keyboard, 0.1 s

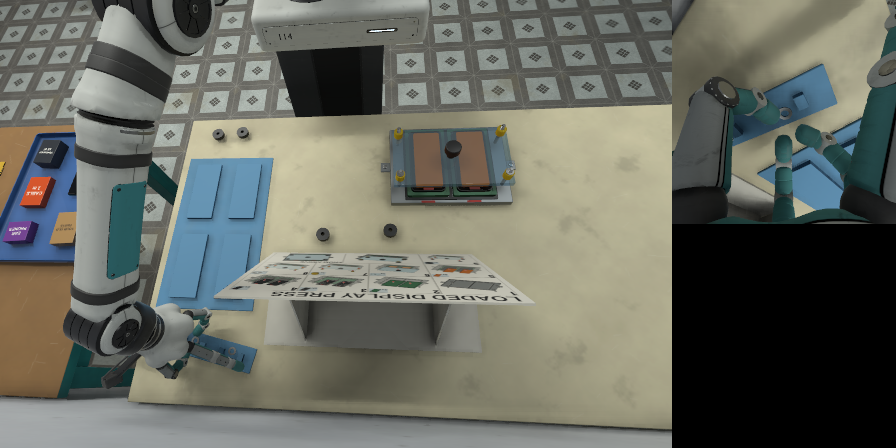R -358 715 67, 0 100 0, 12 0 99, 23, tips 0 -20 132, 113 -36 129, 11 16 132, -12 16 132, -113 -37 129. Base. Camera 739, -9 92 39, 100 10 0

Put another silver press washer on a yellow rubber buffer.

> f5 x1
